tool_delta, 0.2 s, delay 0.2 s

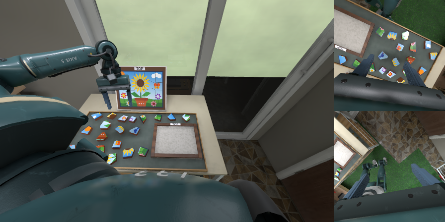R 444 88 34, 0 100 0, 85 0 -53, 110. L -200 350 374, 3 96 -27, -99 -1 -15, 77. Base. Head 32 46. Camera 1369, 0 72 69, 100 0 0

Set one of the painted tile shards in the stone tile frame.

R500500500 L509570594510494421492 B500500500 E500500
